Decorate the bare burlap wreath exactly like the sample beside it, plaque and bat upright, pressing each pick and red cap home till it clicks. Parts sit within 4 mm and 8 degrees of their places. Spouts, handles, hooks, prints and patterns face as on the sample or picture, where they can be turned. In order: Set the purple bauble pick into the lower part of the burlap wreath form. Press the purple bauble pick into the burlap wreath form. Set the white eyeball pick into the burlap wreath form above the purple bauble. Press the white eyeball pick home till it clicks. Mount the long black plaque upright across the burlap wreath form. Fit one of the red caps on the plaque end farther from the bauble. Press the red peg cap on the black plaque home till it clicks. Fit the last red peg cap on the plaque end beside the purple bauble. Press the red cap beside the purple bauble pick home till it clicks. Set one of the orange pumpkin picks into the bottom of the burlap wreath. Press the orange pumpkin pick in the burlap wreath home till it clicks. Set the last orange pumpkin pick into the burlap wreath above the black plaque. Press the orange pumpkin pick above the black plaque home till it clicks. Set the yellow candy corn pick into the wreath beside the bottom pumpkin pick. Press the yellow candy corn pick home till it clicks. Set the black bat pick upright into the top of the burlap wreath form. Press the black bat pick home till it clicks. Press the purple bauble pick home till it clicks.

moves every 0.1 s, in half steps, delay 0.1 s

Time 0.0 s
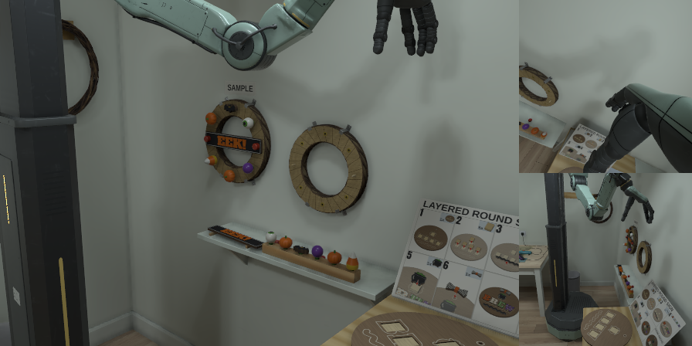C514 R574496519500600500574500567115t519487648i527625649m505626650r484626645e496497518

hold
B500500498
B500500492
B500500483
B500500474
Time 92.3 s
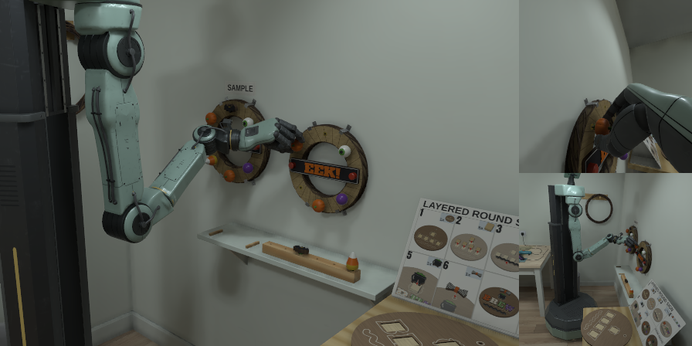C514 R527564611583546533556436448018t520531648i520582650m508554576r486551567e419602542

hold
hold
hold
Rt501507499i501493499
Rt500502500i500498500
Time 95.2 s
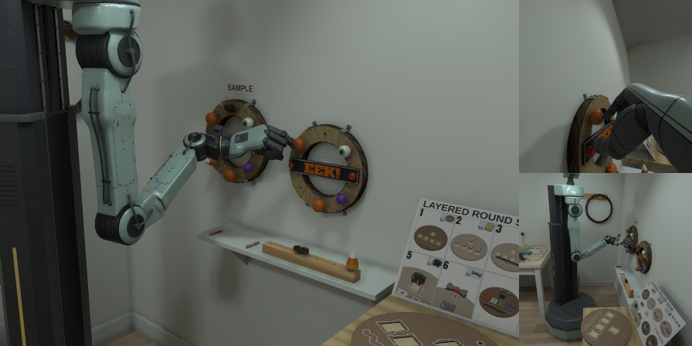C514 R520569611584545531555436446026t519525649i519587649m508553590r486549580e417602538

hold
R498502502t500501500i500501501
R486502488496494502500t500503500i500499500
R489506475487494508500t501507499i501493499m500500497r500500498
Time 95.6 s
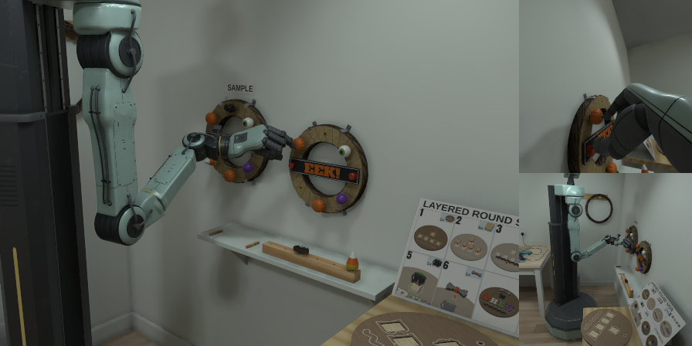C514 R519569610583546532556436448025t519526649i519588650m508553590r486549580e415602536

R494510464477494513500t501500500i500498500m499500500r500499500
R503518459470494516500t500498500i500501500r500500501
R515528460468492516500m500500502r500500501
R523534459468492516500
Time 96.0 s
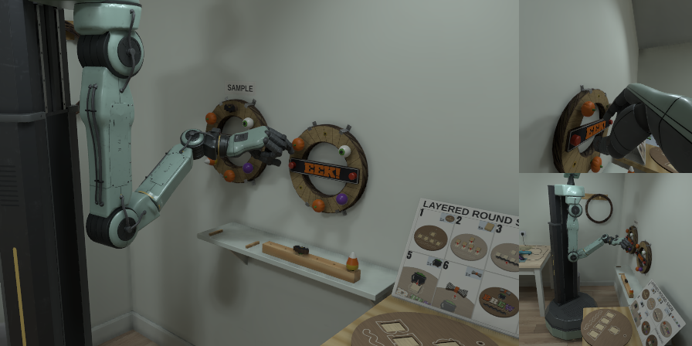C514 R519574602576560525565433464024t520527648i520586650m508552589r486548580e412602532

R525536455466494516500
R529540454466494516500
R533544454468494516500
R537548453466494516500
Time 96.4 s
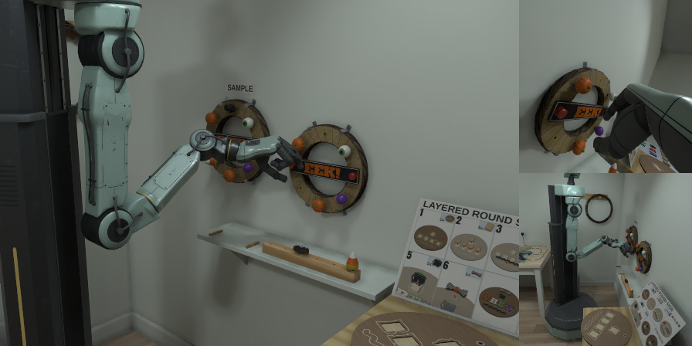C514 R524582592567573514574435482024t520526648i520586650m508552590r486549580e410602531

R541550453466494516500
R543550453466494516500
R543550453468494516500
R545554454468494516500
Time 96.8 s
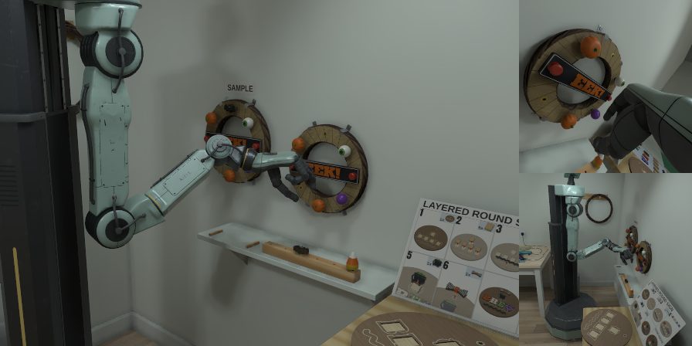C514 R533594581557582497582443502024t520526648i520586650m508552590r486549580e411602534

R545554456466494516500
R545552456466494516500
R547552458466494516500
R546552462466494516500
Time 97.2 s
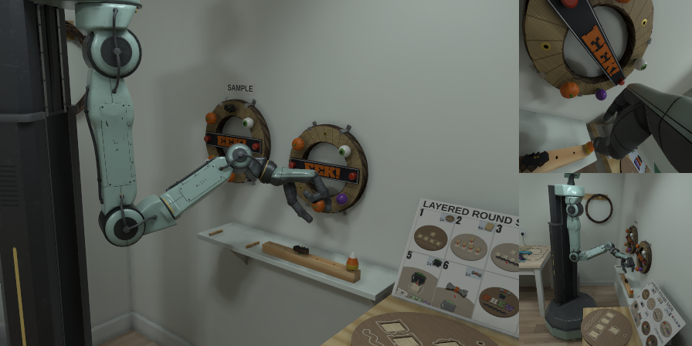C514 R543606571547586478588457520024t520526648i520586650m508552590r486549580e417602538

R546552464468494516500
R545550468468494516500
R543548475466494518500
R542544481466494518500
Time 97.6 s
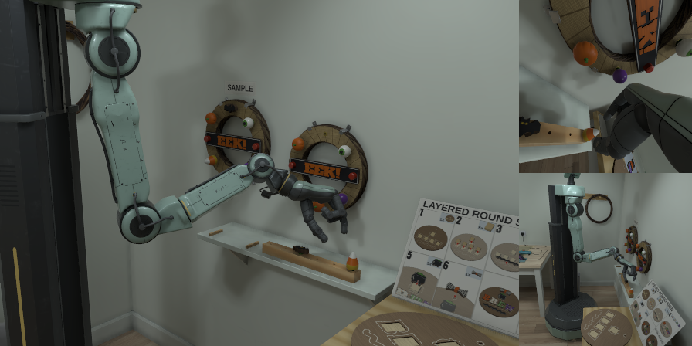C514 R552617562538583459591475533024t520526648i520586650m508552590r486549580e426602542

R541542485468496516500
R537538490470496516500
R529536492474496515500
R519536492485498510500
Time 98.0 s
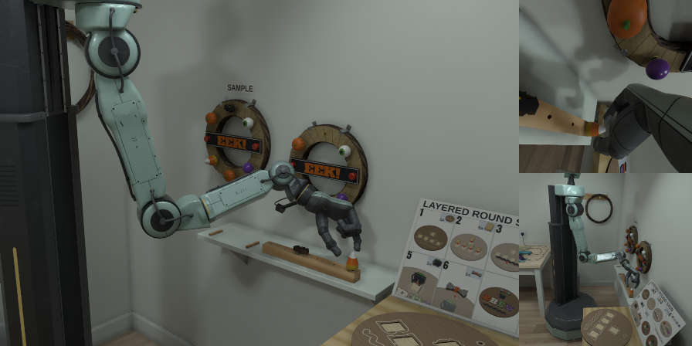C514 R561626558529575440592496540024t520526648i520586650m508552590r486549580e438600546

R509534489
R503526490
R501518494500498498500
R502510496
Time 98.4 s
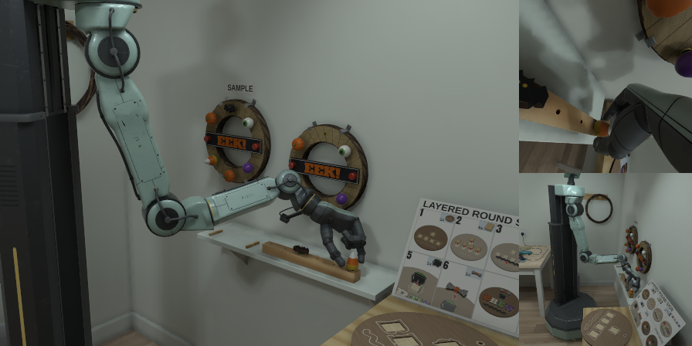C514 R563633556527573437592500540024t520526648i520586650m508552590r486549580e441599547

R500504498500500500500
R500500500
hold
Rt500502500
R500498500t500505500i500496500
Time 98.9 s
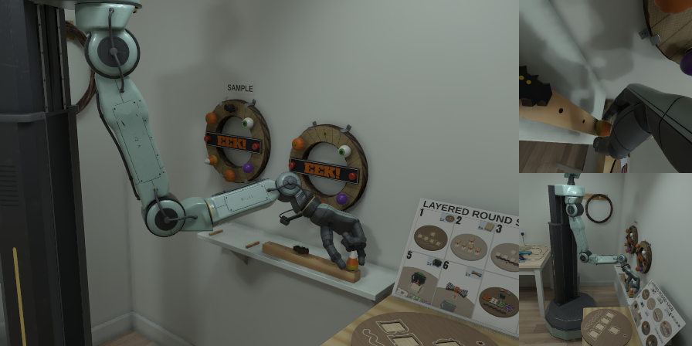C514 R563634556527573437591500540024t520527648i520586650m508552590r486549580e441599547

R502498500
Rt500504500i500496500
Rt500503500i500496500
Rt500503500
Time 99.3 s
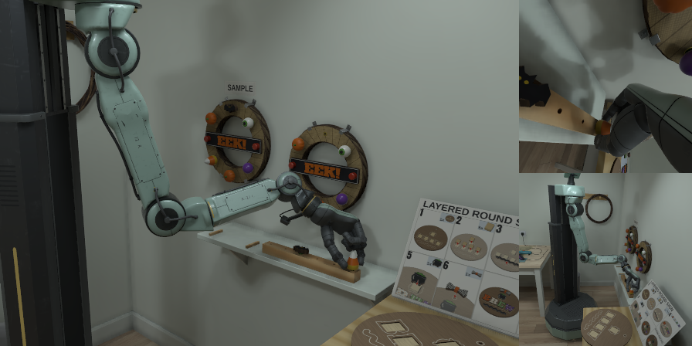C514 R563633556527573437591500540016t520532648i520581650m508552590r486549580e441599547

R500498500500500498500t500499500i501496500
Rt500502500i500498500m500500499
Rt500506499i500495499m500500497r500500497
R500492500t501511498i501492498m500499496r500500496
R500482500t501509498m500500496
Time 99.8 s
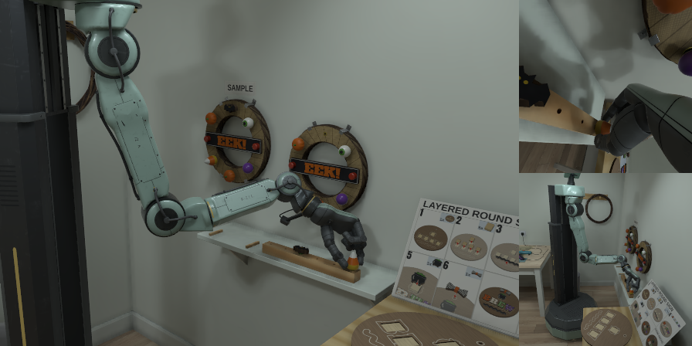C514 R563633556528573437591500541015t520532649i520580650m508553588r486549579e441599547

R500468500t501510498i502490498m500500496r500500497
R498460500502502500500i501490498m500500496r500500497
R490460503510504497500m500500496r500500497
R481466506517504494500m500500496r500501497
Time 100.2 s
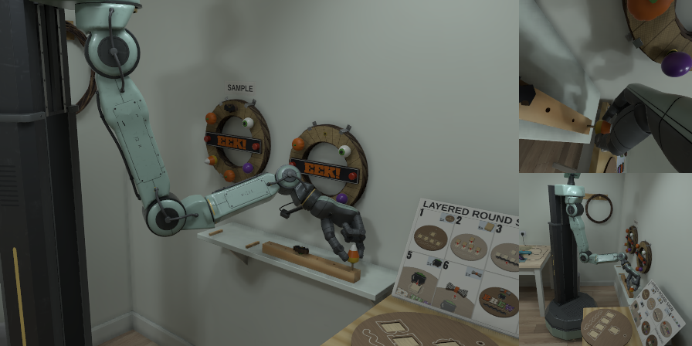C514 R563627556528573438592499540014t520533649i521580650m508552583r486549574e441599547

R473472509523506491500
R467476514527508491500m500500496r500501497
R466478522531510490500
R467480526533512490500m500501498r500501497
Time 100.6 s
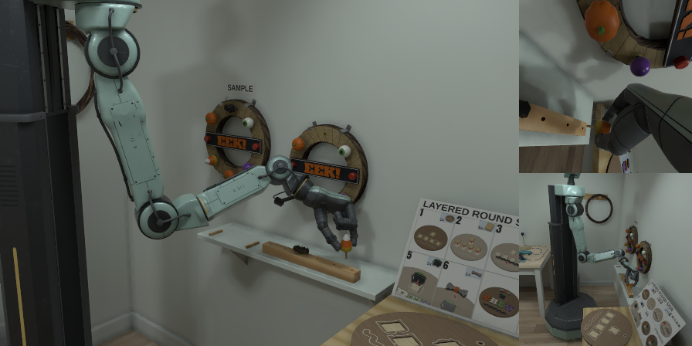C514 R556620559530582452593485534014t520533649i520579650m508552577r486550570e434600544

R469480530533514490500
R470480536533514490500
R470480538533514490500
R470480538533516490500
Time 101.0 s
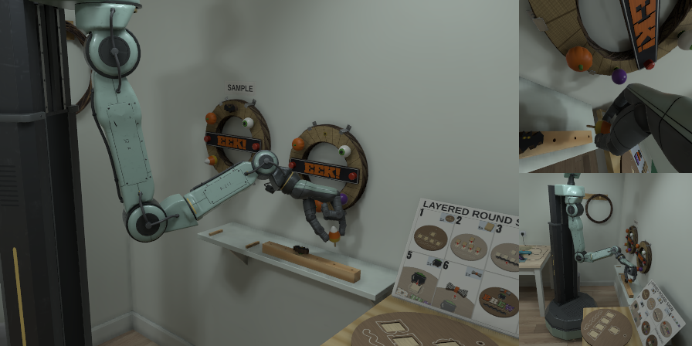C514 R550617566533589468594473520014t520533649i520579650m508553576r486551568e429601543

R470482536533516492500
R468482536533514492500
R466482534533514490500
R466482534533514490500
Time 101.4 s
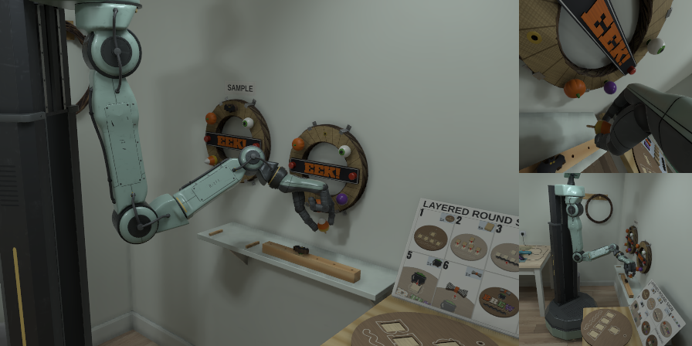C514 R544613575537592487593463501014t520533649i520579650m508553576r486551568e423602541

R464482535533514490500
R464482533533514490500
R464484533533514490500
R464484533535512490500
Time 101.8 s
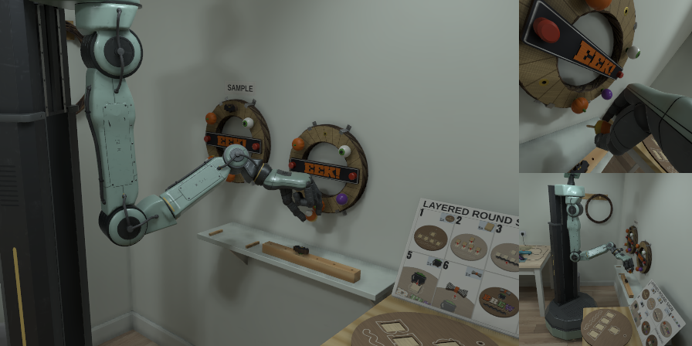C514 R535608584545589508588458478014t520533649i520579650m508553576r486551568e415602537

R466484534535512490500
R468482534533514488500
R470482536533514488500
R470482536533514490500
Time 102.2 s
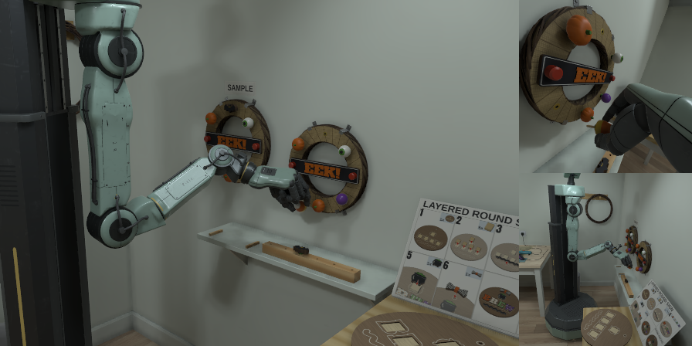C514 R529604592553582523582458461014t520533649i520579650m508553576r486551568e412602534

R474482535531512490500
R478482535529510490500
R484486532525510493500
R489490529519508494500
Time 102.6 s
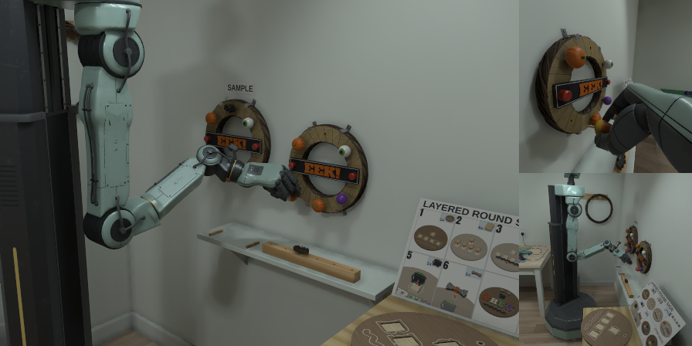C514 R523599600562570535574463444014t520533649i520579650m508553576r486551568e411602532

R501494522
R510498515504500500500
R509500509
hold
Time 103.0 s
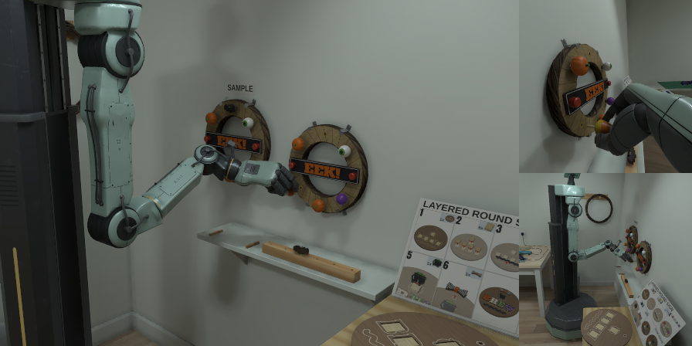C514 R523598605566565539571466438014t520533649i520579650m508553576r486551568e413602534

hold
hold
hold
R502500502
R505502505502500498500
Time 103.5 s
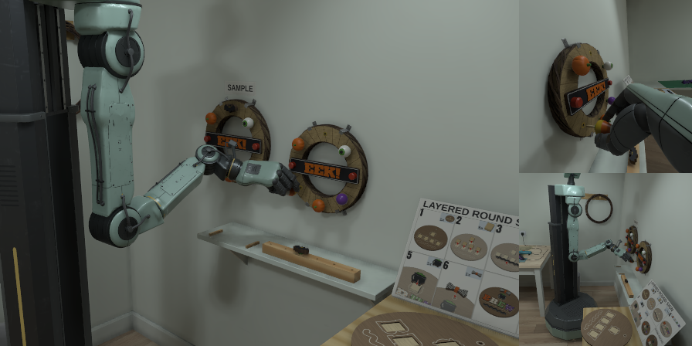C514 R524598606565565540571466438014t520533649i520579650m508553576r486551568e414602534

R507502509
R510500513
R514498516
R516500518
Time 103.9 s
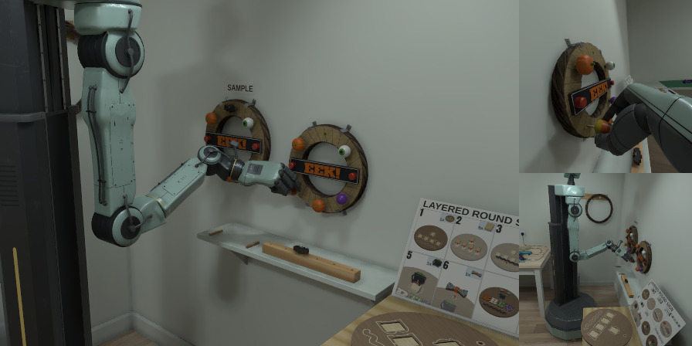C514 R525598608566564540571466438014t520533649i520579650m508553576r486551568e415602536

R514500518
R512500515
hold
R502500502
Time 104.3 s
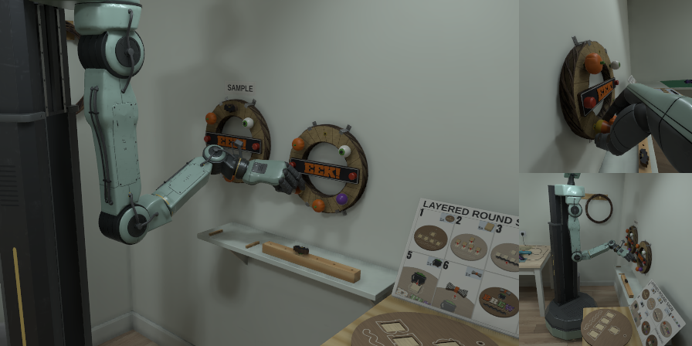C514 R528598612566564540570466438014t520533649i520580650m508553576r486551568e418602540

hold
hold
Rt501505499i501495499
Rt500501500i500499500
Rt500499500i500501500
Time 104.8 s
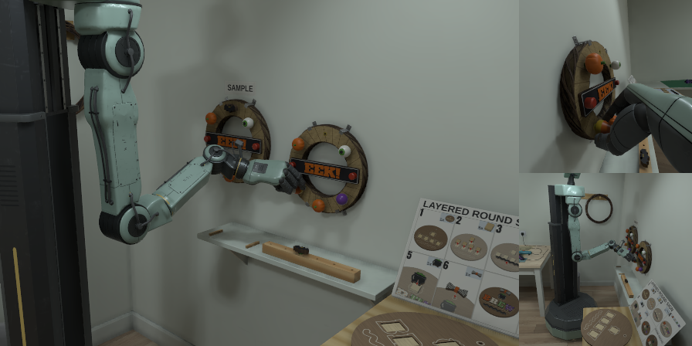C514 R528598612566564540571466438015t520533649i520580650m508553576r486551568e418602540

hold
Rt500499500i500501500
Rt500499500i500501500
Rt500495500i499505500
Ri499504500
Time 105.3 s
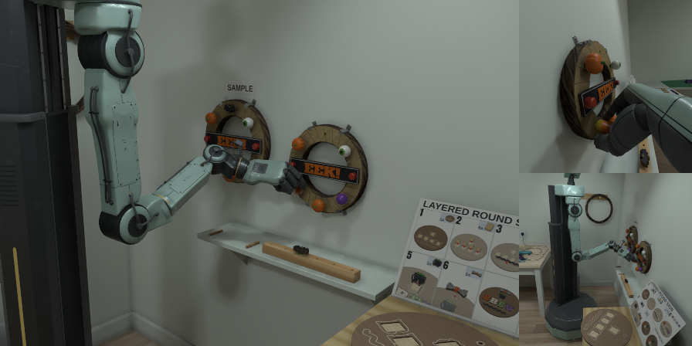C514 R528598612566564540571466438018t520531649i520582650m508553576r486551568e418602540

Rt500497500m500499504r500499504
Rm500499508r500499506
R493500491m500499509r500498508
R479500476m500500507r500499506
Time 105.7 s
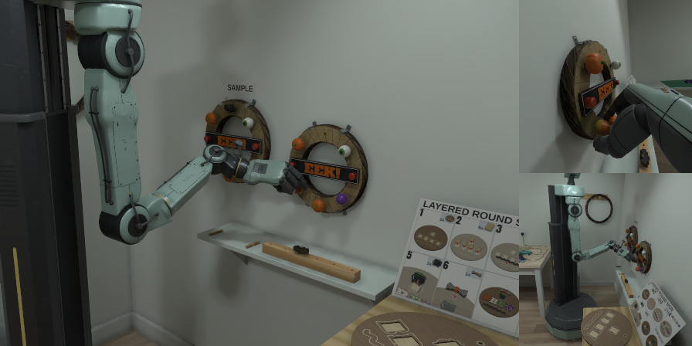C514 R528598611566564540571466438023t520527649i519586650m508552582r486549573e418602540

R466500468i500499500m500500503r500499505
R460502467m499500503r500500503
R459506475
R463510492m500501502
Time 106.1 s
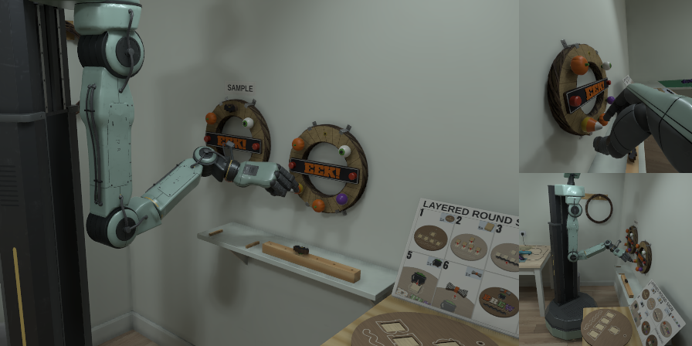C514 R521598605566563540571466438023t520527649i519585650m508552588r486548579e413602533

R473512507
R484510520
R499506522
R509504521
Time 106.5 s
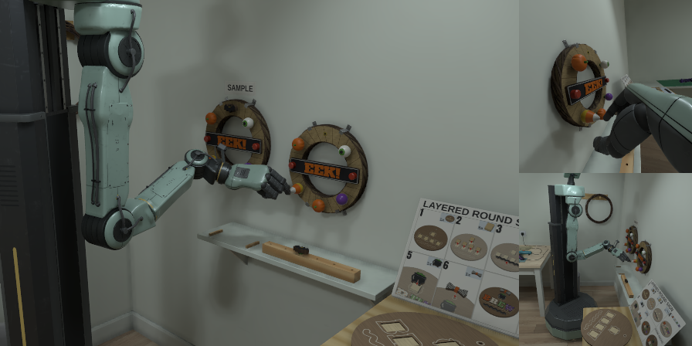C514 R516601607566563540570466438023t520527649i520585650m508552589r486548579e412602530

R514502518
R516502516
R514502516
R514502516
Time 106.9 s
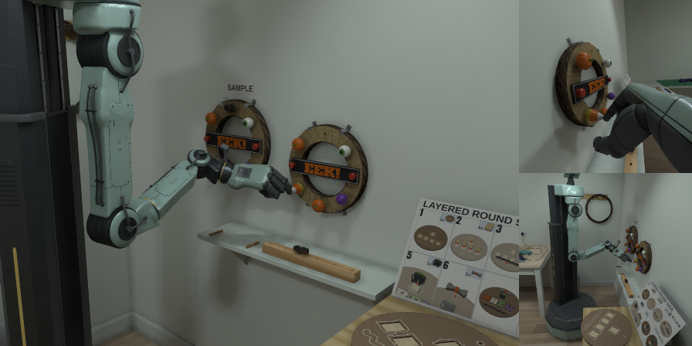C514 R517601609567564539570466437023t520527649i520585650m508552589r486548579e413602533

R512502517i500501500
hold
hold
R498500502t500502500
R487498490498494500500t500505499i500496500m500500499r500500499
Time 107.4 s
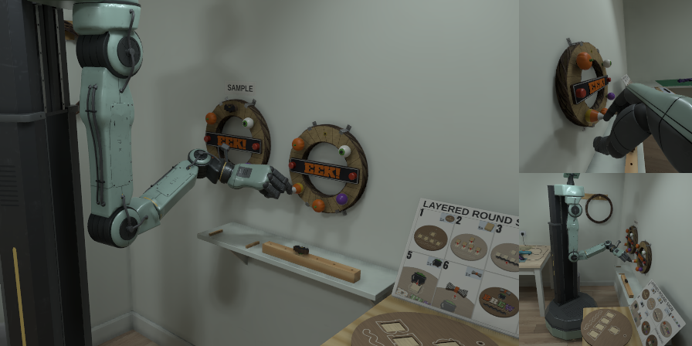C514 R518601609567563539569466436023t520527649i520585649m508553589r486548579e414602534

R492504481488490503500t500509499i501492499m500499496r500500496
R499510476478484505500t500510498i501490498
R510512479472482503500t500497501i500502501m500500502r500500502
R512516484468480504500m500500503
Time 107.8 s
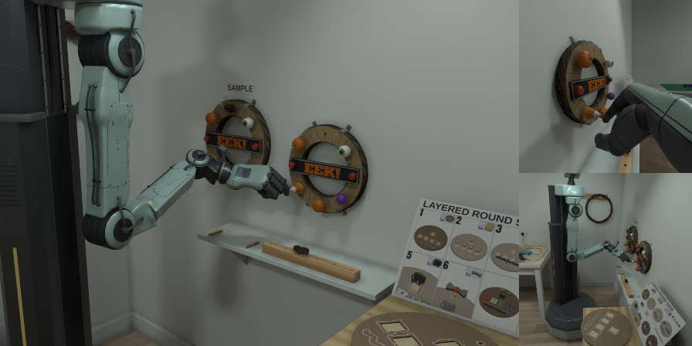C514 R516602606563568538574462444010t520535648i521578649m508552586r486549576e411602529

R515518488466480506500i499505501
R512518486468480506500t500498500m499501501
R510516487468480504500
R510516485468480504500
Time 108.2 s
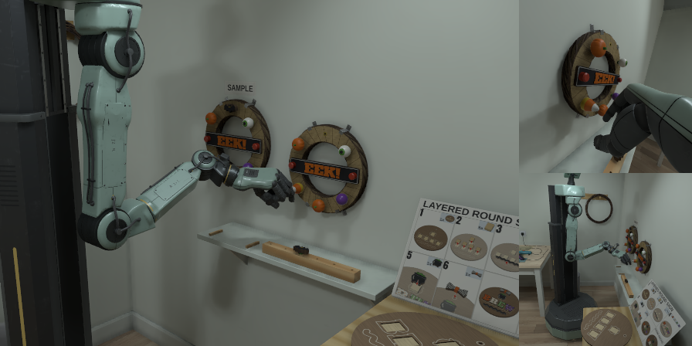C514 R519606602555578529583455467019t520529649i520583650m508552589r486548580e409602529

R512516484468480504500
R512518484468480504500
R512518486468482504500
R512518486468482506500
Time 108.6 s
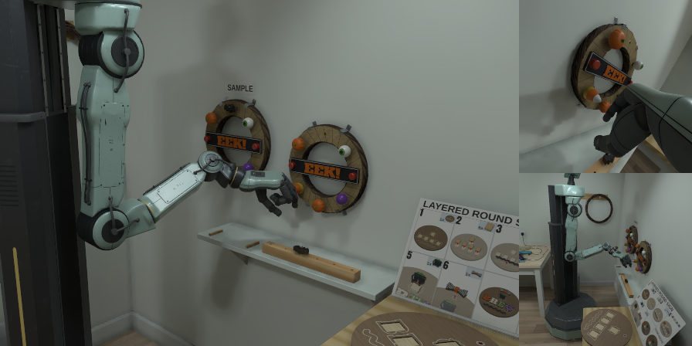C514 R521611598548586515588452494020t520529649i520583650m508553589r486549580e408602530

R512518486468480506500
R512518484468480504500
R510518485468480504500
R510518485468480506500
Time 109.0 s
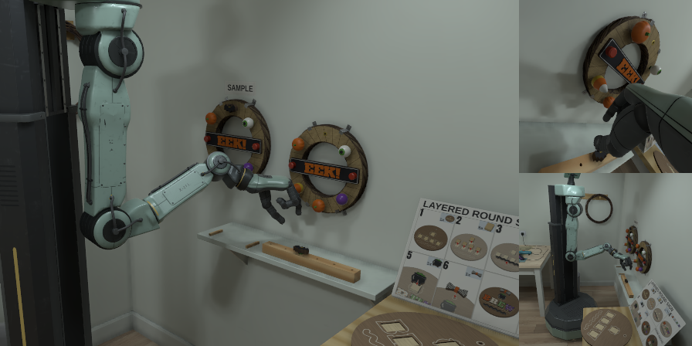C514 R524615595544590502589456516020t520529649i520583650m508553589r486549580e409602532

R510520487468480506500
R512520486468482504500
R510520485468482504500
R510520485468480506500
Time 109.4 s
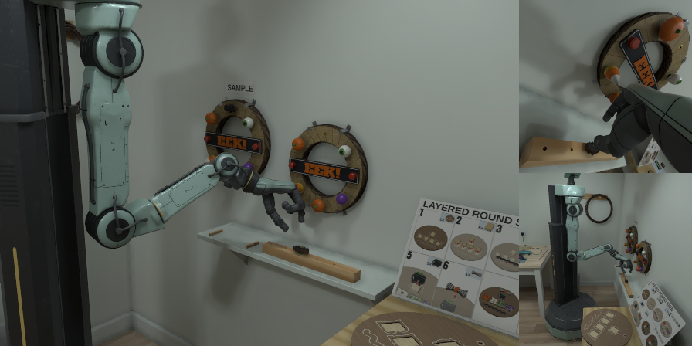C514 R526619591542590487586466538020t520529649i520583650m508553589r486549580e411602534

R510520487468480506500
R510522487468480504500
R510522487468480504500
R510520487468482506500
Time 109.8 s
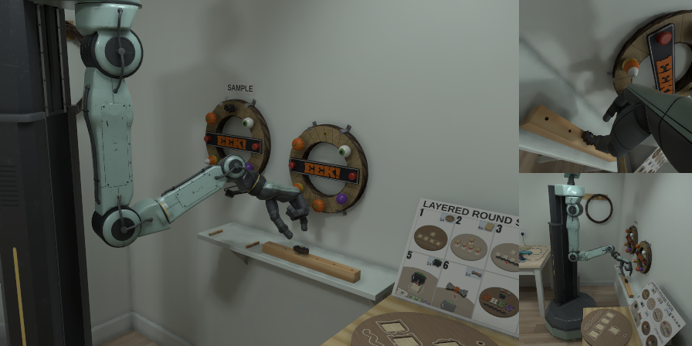C514 R528623587542586471579481558020t520529649i520583650m508553589r486549580e414602536

R509520487470482506500
R507524487474484503500
R505532493484490502500
R502534498
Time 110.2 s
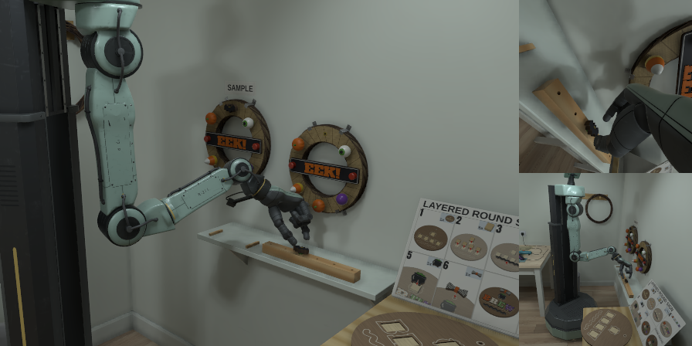C514 R530628583544580458571498570020t520529649i520583650m508553589r486549580e417602538

R500528500
R500520500
R500510500
hold
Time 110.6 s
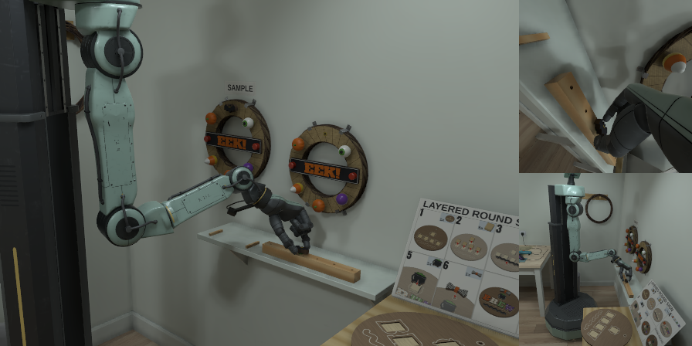C514 R531634583544579457570500572020t520529649i520583650m508553589r486549580e416602538

hold
R498502498500496500500t500502500i500498500
R498502498500490500500t500506500i501495500
R498500498i501495500
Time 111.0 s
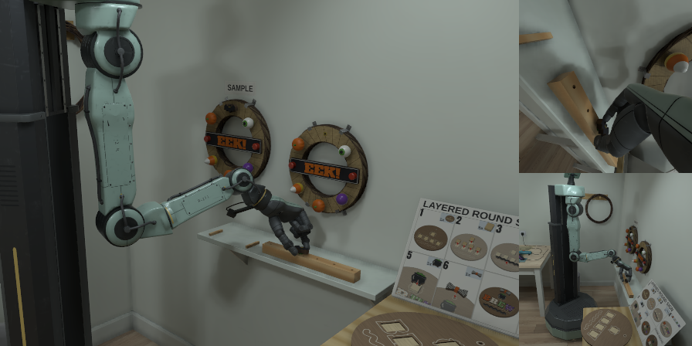C514 R530635583545579458568500573018t520530649i520583650m508553589r486549580e416602537

Rt500505500i501494500
Rt500504500i500495500
Rt500504500i500495500
Rt500502499i500497499
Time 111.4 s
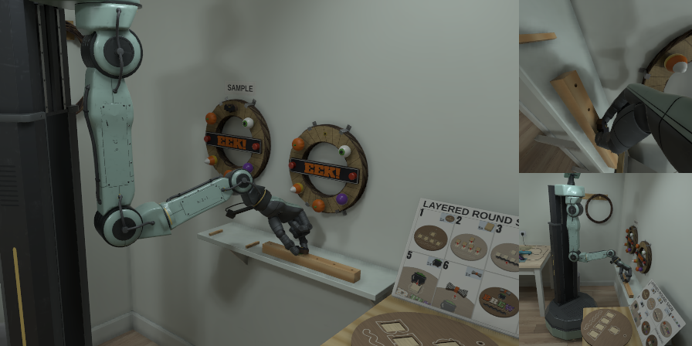C514 R530635583546579459567500575010t520536649i521577651m508553589r486549580e415602537

R500498500t501506498i501494498m500500498r500500498
R500492500t501510497i501490497m501500496r500500496
R500482500
R500468500i501490497m500500496r500500496
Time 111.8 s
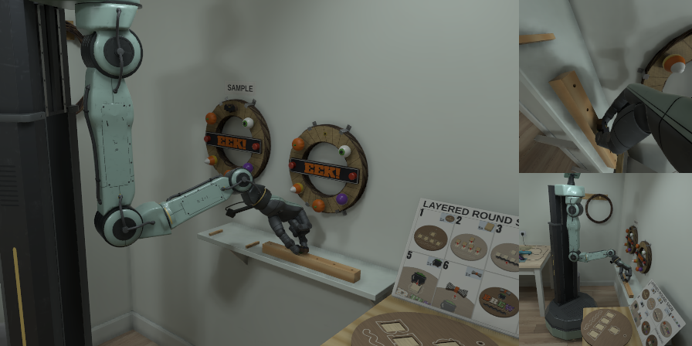C514 R530633583546579459567500575008t520536648i521575650m508553586r486549576e415602537

R500458500500500498500t501510498m500500496r500500497
R500454500505502493500m500500496r500500497
R498452502510504487500m500500496r500501497
R498452502514504480500t501509498i501493499m500500496r500501497
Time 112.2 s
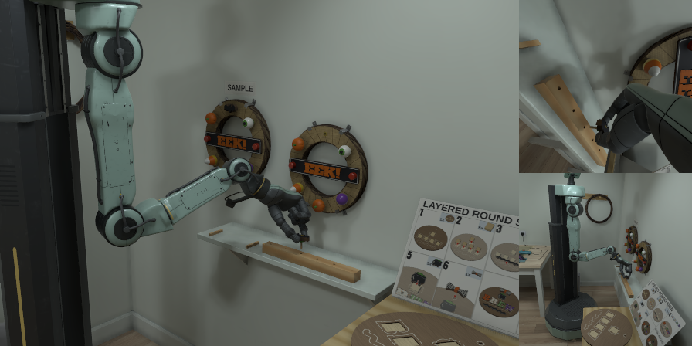C514 R530623583549578462567493573008t519536649i521575650m508553581r486549572e415602537

R498450502517506476500t501505498i501496499m500500496r500501497
R498448504521508473500t501506498i501494498m500501497r500501498
R499448506523506471500t501507498i501493498r500501498
R499448506523506471500t501509498i501492498r500501498
